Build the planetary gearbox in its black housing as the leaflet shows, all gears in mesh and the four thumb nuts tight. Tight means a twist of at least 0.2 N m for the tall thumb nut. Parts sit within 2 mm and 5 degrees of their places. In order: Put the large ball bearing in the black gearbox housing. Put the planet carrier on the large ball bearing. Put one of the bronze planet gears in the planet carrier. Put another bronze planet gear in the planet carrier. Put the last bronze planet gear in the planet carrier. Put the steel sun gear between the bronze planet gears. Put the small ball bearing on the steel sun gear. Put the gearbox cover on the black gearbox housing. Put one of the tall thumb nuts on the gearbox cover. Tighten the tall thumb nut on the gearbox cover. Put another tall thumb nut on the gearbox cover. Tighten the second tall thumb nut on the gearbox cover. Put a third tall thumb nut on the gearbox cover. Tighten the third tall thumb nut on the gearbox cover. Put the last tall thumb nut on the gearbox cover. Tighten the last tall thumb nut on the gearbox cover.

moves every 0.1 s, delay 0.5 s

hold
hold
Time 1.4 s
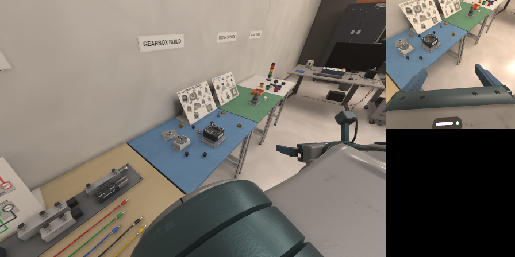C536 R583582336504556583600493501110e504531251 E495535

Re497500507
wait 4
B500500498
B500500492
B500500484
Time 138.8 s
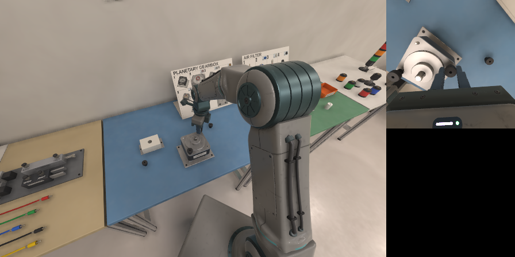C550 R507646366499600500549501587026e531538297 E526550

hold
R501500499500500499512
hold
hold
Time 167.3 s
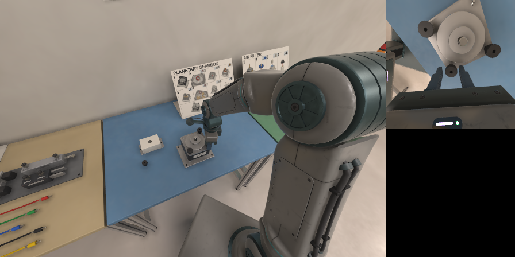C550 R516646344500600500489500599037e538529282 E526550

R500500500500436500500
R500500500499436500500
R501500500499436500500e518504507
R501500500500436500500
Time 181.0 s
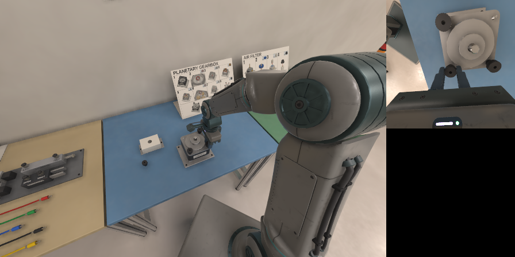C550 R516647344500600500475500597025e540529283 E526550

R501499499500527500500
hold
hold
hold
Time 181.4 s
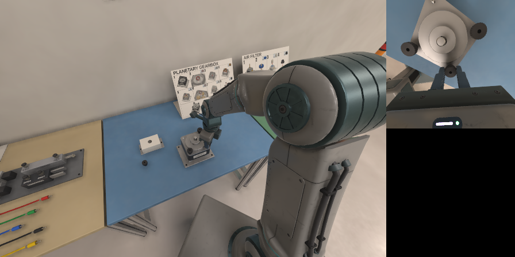C550 R516647344500600500560500580025e535529281 E526550

R501499499500500500511
hold
hold
R500501500
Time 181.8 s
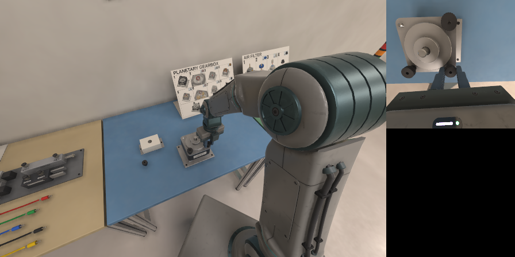C550 R516647344500600500590500544025e533529281 E526550

R500501500500486500500
R500500500500462500500
R500500500500444500500
R500500500500437500500
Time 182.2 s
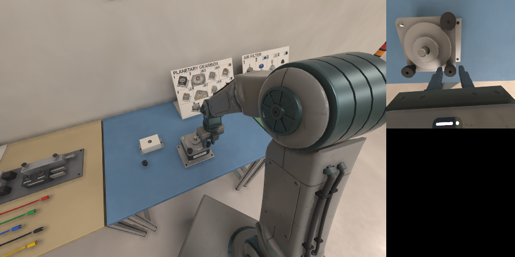C550 R516646344500600500590500544036e533529281 E526550

R500500500500436500500
R500500500500435500500
R500500500500435500500
R500500500500436500500
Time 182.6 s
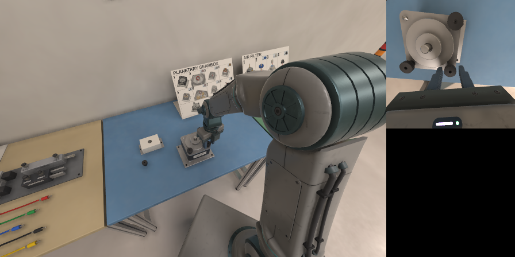C550 R516647344500600500578500563036e534529281 E526550

R500500500499436500500
R501500500499436500500e515502506
R501500500500436500500
R501500500500436500500
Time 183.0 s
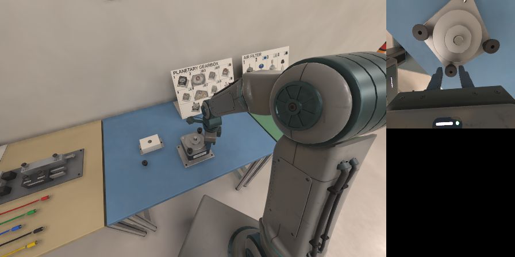C550 R516647344500600500500500600036e539529282 E526550

R499500499500436500500
R499500500500436499500
R500500500500436499500
R501500500499436500500e519505508
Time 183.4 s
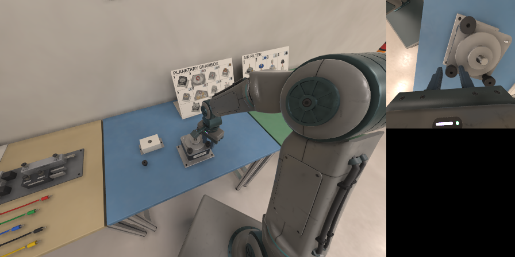C550 R516647344500600500422500562036e544530284 E526550

R501500500499436500500
R501500500500436500500
R499500499500435500500
R499500500500435500500
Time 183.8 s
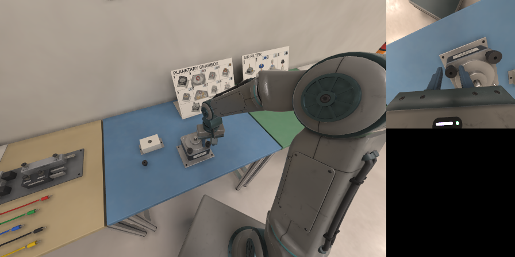C550 R516647344500600500402500478036e549530286 E526550

R500500501500436500500
R501500500500436499500e525512512
R500500500500436499500
R500500500499436500500
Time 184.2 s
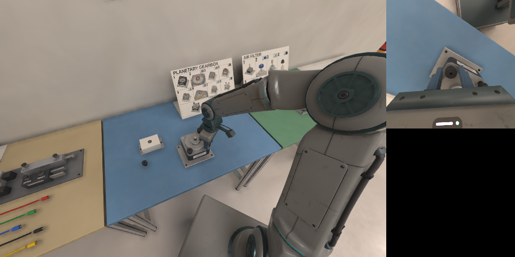C550 R516647344500600500456500410036e556532288 E526550

R500500500499436500500
R500501500500436500500
R500501500500436500500
R500500500500436500500
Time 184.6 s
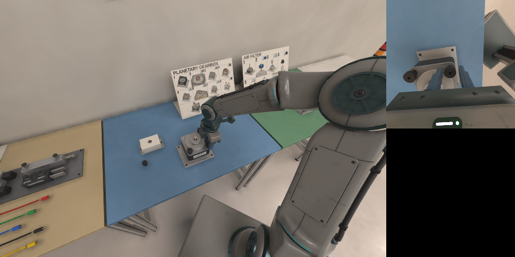C550 R516647344500600500544500410036e565536292 E526550

R500500500500450500500
R500500500500473500500
hold
hold
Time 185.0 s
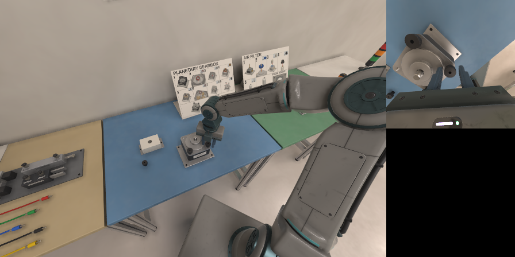C550 R516647344500600500599500489036e578545298 E526550

hold
R500500500500501500464
hold
hold
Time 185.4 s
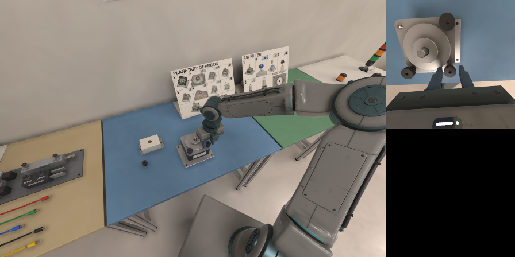C550 R516647344500600500590500544036e583549301 E526550

hold
R501500500500504500500
R501500500500524500500
R501500500500546500500e484485491
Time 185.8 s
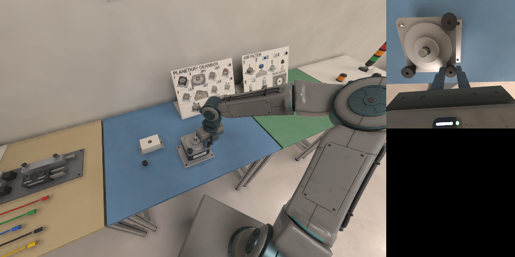C550 R516647344500600500590500545025e583549301 E526550

R501500500500560500500
R501500500500563500500
R501500500500563500500
R501500500500563500500
R502500500500563500500
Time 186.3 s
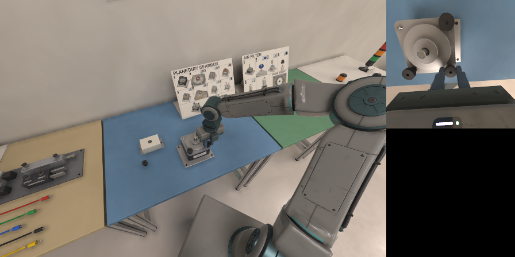C550 R516647344500600500594500534025e581548300 E526550

R502500500501563500500
R502500499501563499500
R502500499500563499500
R502500499500563500500
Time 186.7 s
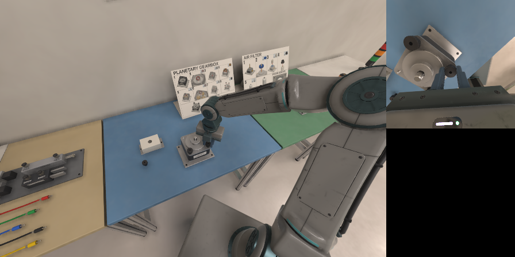C550 R516647344500600500588500452025e572540296 E526550

R502500499500563500500
R502500499500563500500
R502500498500563499500e485495493
R502500498500563499500
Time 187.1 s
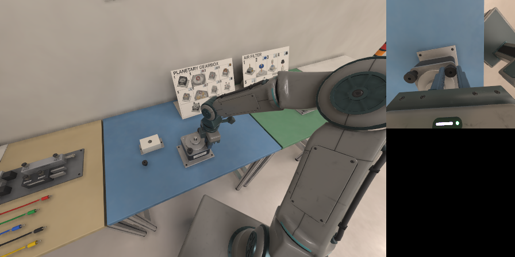C550 R516647344500600500520500402025e562535291 E526550

R502500498500563500500
R502500498500563500500
R502500498500563500500
R502500498500563500500
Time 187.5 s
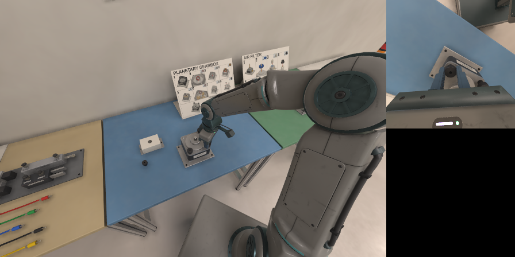C550 R516647344499600500429500429025e552531287 E526550

R502500498500563500500
R501500498500563500500
R501500498500563500500
R501500498500563500500
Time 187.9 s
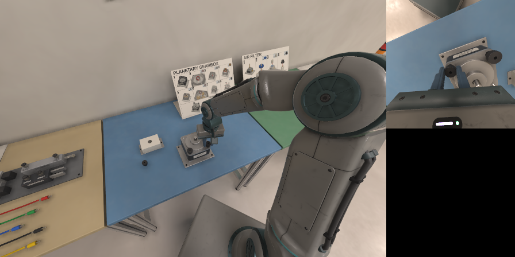C550 R516647344500600500400500498025e548530286 E526550

R501500498500560500500
R501500498500546500500
R501500499500530500500
R501500499500515500500
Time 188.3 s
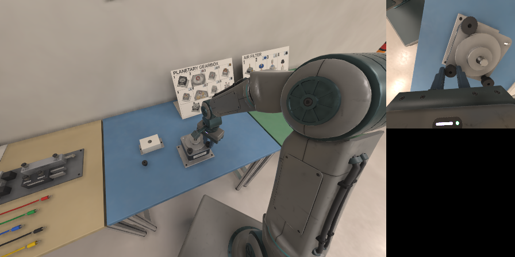C550 R516647344500600500434500575025e542530284 E526550

hold
R501500499500502500500
hold
hold
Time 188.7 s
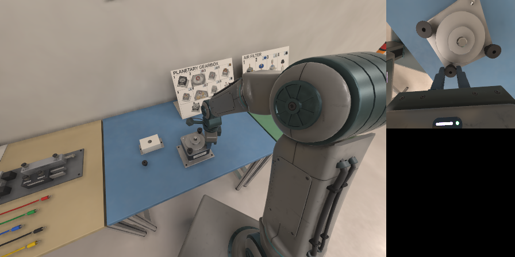C550 R516647344500600500507500600025e538529282 E526550

R500500499500501500512
hold
R500499499
hold
R500494500
